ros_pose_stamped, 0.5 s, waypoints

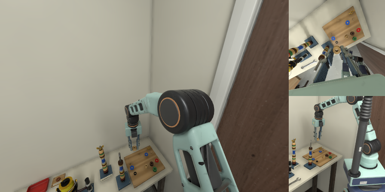R 449 325 249, 1 0 -100, 44 -90 0, 30. Base. Camera 10 156 799, 90 21 -38, 22 -97 0
pose: {position: {x: 0.4492, y: 0.3252, z: 0.2487}, orientation: {x: 0.975, y: 0.223, z: 0.004, w: 0.001}}
gripper: {position: 0.0297}
base: {forward: 0.0000, left: 0.0000, turn_left: 0.000}

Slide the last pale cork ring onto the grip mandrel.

pose: {position: {x: 0.3888, y: 0.3983, z: 0.2995}, orientation: {x: 0.986, y: 0.165, z: 0.001, w: 0.000}}
gripper: {position: 0.0202}
base: {forward: -0.0001, left: -0.0001, turn_left: 0.000}
